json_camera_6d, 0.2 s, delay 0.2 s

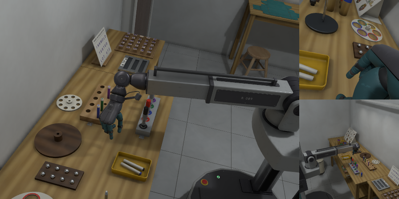R -145 143 1258, 10 85 52, -59 47 -66, 17, tips 15 23 122, 15 72 123, 6 36 87, -9 31 78, -18 32 70. Camera 1021, 13 -77 -62
{"arm": {"position": [-0.145, 0.143, 1.258], "rotation": [0.804, 0.240, -0.544, -0.586, 0.468, -0.661], "gripper": 0.017, "thumb": [0.015, 0.023, 0.122], "index": [0.015, 0.072, 0.123], "middle": [0.006, 0.036, 0.087], "ring": [-0.009, 0.031, 0.078], "little": [-0.018, 0.032, 0.070]}}

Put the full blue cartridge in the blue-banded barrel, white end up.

{"arm": {"position": [-0.190, 0.067, 1.315], "rotation": [0.692, 0.429, -0.580, -0.722, 0.383, -0.576], "gripper": 0.017, "thumb": [0.015, 0.022, 0.122], "index": [0.015, 0.072, 0.123], "middle": [0.006, 0.036, 0.086], "ring": [-0.009, 0.031, 0.078], "little": [-0.018, 0.033, 0.070]}}
